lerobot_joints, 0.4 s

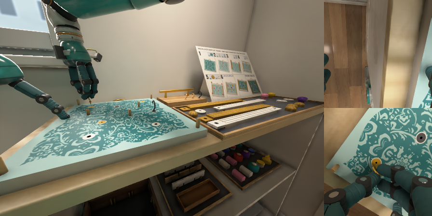R joints 129 19 -88 47 -76 91 11, 592 55 864, -3 -7 -100, -72 -69 7, 0, tips 0 -5 145, 12 7 147, -12 5 146. L joints 95 69 -59 109 -89 84 -28, 504 167 818, 2 -17 -99, 1 -99 17, 126, tips 0 75 146, 12 -74 147, -12 -74 147. Torso joints 357. Base. Head -23 17. Camera 176 -36 924, 88 -37 -29, -39 -92 0
{"right_j1.pos": 128.7, "right_j2.pos": 19.0, "right_j3.pos": -87.8, "right_j4.pos": 46.8, "right_j5.pos": -75.6, "right_j6.pos": 91.1, "right_j7.pos": 10.5, "right_grip.pos": 0, "right_thumb_x.pos": 0.0, "right_thumb_y.pos": -5.2, "right_thumb_z.pos": 145.3, "right_index_x.pos": 11.5, "right_index_y.pos": 7.0, "right_index_z.pos": 146.6, "right_middle_x.pos": -11.5, "right_middle_y.pos": 5.3, "right_middle_z.pos": 145.9, "left_j1.pos": 94.9, "left_j2.pos": 68.8, "left_j3.pos": -59.2, "left_j4.pos": 108.6, "left_j5.pos": -88.6, "left_j6.pos": 83.9, "left_j7.pos": -28.0, "left_grip.pos": 100, "left_thumb_x.pos": 0.0, "left_thumb_y.pos": 75.1, "left_thumb_z.pos": 145.6, "left_index_x.pos": 11.5, "left_index_y.pos": -74.1, "left_index_z.pos": 146.5, "left_middle_x.pos": -11.5, "left_middle_y.pos": -74.1, "left_middle_z.pos": 146.5, "t1.pos": 357.0, "forward.pos": 0.0, "left.pos": 0.0, "turn_left.pos": 0.0, "pan.pos": -22.8, "tilt.pos": 17.2}

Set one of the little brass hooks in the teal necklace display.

{"right_j1.pos": 128.6, "right_j2.pos": 22.5, "right_j3.pos": -86.4, "right_j4.pos": 52.6, "right_j5.pos": -75.5, "right_j6.pos": 88.2, "right_j7.pos": 11.4, "right_grip.pos": 0, "right_thumb_x.pos": 0.0, "right_thumb_y.pos": -3.5, "right_thumb_z.pos": 144.1, "right_index_x.pos": 11.5, "right_index_y.pos": 4.7, "right_index_z.pos": 145.8, "right_middle_x.pos": -11.5, "right_middle_y.pos": 4.1, "right_middle_z.pos": 145.5, "left_j1.pos": 95.7, "left_j2.pos": 66.5, "left_j3.pos": -61.6, "left_j4.pos": 107.7, "left_j5.pos": -91.0, "left_j6.pos": 86.3, "left_j7.pos": -26.2, "left_grip.pos": 93, "left_thumb_x.pos": 0.0, "left_thumb_y.pos": 61.1, "left_thumb_z.pos": 149.8, "left_index_x.pos": 11.5, "left_index_y.pos": -74.1, "left_index_z.pos": 146.5, "left_middle_x.pos": -11.5, "left_middle_y.pos": -74.1, "left_middle_z.pos": 146.5, "t1.pos": 356.4, "forward.pos": 0.0, "left.pos": 0.1, "turn_left.pos": 0.0, "pan.pos": -22.7, "tilt.pos": 17.2}
